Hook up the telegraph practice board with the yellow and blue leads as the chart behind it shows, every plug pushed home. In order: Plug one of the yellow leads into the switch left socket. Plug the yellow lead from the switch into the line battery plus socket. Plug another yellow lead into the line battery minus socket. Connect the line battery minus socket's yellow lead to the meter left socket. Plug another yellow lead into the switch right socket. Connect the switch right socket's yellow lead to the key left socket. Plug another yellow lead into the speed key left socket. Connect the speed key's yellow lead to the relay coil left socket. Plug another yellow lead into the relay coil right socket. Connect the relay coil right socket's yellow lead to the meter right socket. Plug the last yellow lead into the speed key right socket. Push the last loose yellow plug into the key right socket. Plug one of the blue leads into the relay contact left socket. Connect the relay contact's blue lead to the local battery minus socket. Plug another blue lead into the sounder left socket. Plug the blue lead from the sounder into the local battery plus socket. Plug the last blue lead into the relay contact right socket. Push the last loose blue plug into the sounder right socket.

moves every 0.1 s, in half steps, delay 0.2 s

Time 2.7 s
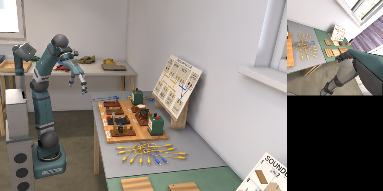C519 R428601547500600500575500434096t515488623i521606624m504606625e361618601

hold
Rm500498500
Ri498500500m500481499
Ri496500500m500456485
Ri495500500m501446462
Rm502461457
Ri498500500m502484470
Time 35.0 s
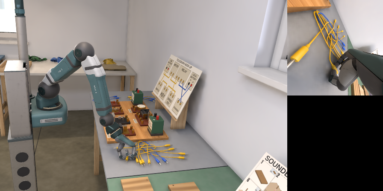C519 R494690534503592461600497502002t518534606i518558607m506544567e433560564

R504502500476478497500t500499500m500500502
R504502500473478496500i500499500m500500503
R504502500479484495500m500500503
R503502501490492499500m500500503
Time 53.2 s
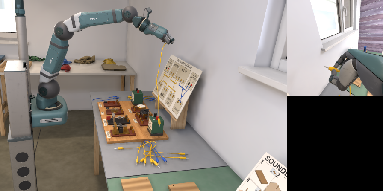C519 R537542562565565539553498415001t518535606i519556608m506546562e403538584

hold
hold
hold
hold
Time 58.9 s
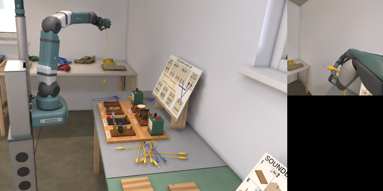C519 R433548736489569571577461550001t519535606i519556608m506546563e382535599

hold
hold
hold
R489514556497492495500
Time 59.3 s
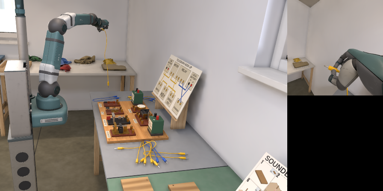C519 R428551748487571569572458556001t519535606i519556608m506546563e386537612

R480532605495486487500
R482552617494484481500
R486562603494484476500
R493568583495486473500
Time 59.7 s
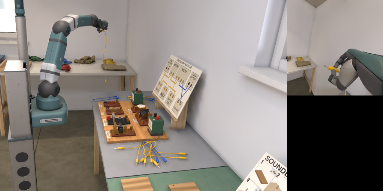C519 R425555762488574566565455562001t519535606i519556608m506546563e389541622

R501576572494486472500
R510580560493488470500
R517580548492488468500
R519584531492488464500
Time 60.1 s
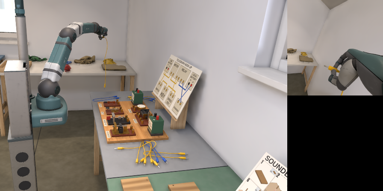C519 R425571780496579561547448571001t519535606i519556608m506546563e392551640

R519592515491488462500
R518596490488488461500
R518596470487488459500
R523588451484488458500
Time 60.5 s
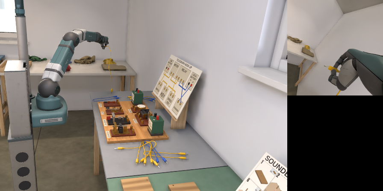C519 R430591785514582555525443578001t519535606i519556608m506546563e395558648

R528582439482490459500
R531574428482492462500
R537566421480492463500t502521486i505480484
R543560415480494463500t502523484i505478482
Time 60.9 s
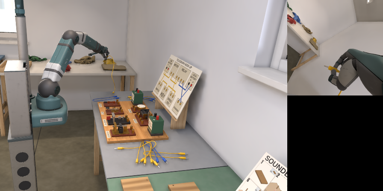C519 R436610774535581548501449586001t519535606i519556608m506546563e395555644

R546558409479494466500
R549556402477496470500
R553556401476498472500
R552564403478500476500
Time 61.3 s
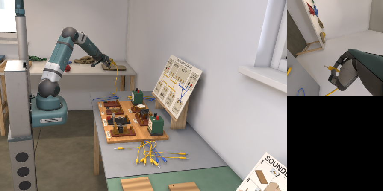C519 R445623754554575538485464592001t519535606i519556608m506546563e396550637

R550572411478500480500
R541572425482500485500
R534568438484500488500t502522485i505479483
R532558442485500490500t501520487i504481485
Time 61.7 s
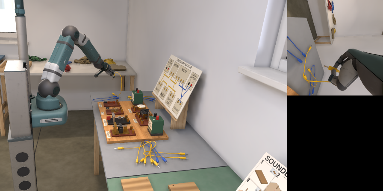C519 R456638734567569527479482596001t519535606i519556608m506546563e399547631

R531552444488502491500t501516490i504484488m500500499
R525556454491502491500t501512493i503488491m500500498
R520560466492500493500t501511494i503489492m500500499
R512556480494500497500
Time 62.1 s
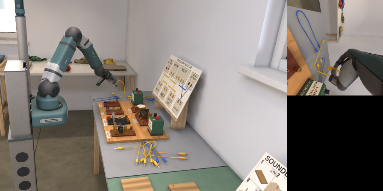C519 R462651722572566521478493597001t518535606i519556608m506546562e403549632

R505548493
R502536499
R502524499
R500514500
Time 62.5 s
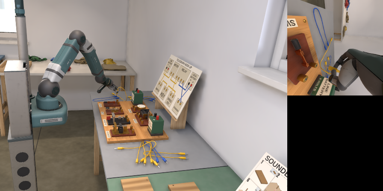C519 R464662718574565518478497598001t518534606i519556608m506546561e407554637

R499510498
hold
hold
hold
